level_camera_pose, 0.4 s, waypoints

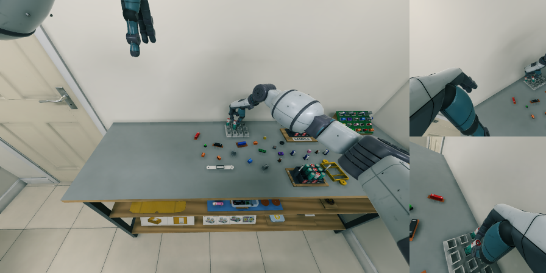R 189 560 715, 0 100 0, -68 0 73, 2, tips 22 41 153, 24 74 154, 9 54 86. L -168 94 465, 0 100 0, 2 0 -100, 119, tips 21 14 152, 30 -130 154, 6 -130 154. Base. Camera 647, 0 70 72, 100 0 0
R547640429500600500432500573002t500500500i500500500m500500500 L458524366500600500502500400119t500500500i500500500m500500500 B500500500

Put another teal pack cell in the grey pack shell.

R556630420500600500438500579000t502515496i502486495m500500495 L458523366
